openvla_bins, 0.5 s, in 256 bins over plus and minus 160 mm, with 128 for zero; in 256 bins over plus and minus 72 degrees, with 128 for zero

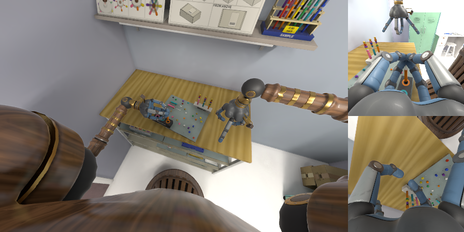R 328 37 722, 0 54 84, -87 -42 26, 24, tips 0 -21 163, 146 0 157, 0 22 163, -146 0 157. L -47 -19 747, 96 25 -14, -19 19 -96, 5, tips 0 13 177, 12 0 177, 0 -12 177, -12 0 177. Base. Camera 1619, 0 -54 -84

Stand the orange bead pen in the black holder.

128 128 128 128 128 128 32 128 128 128 128 128 128 128 128 128 128 128 128 128 139 145 128 128 128 0 128 128 128 128 128 128 128 128 128 128 128 128 128 128 128
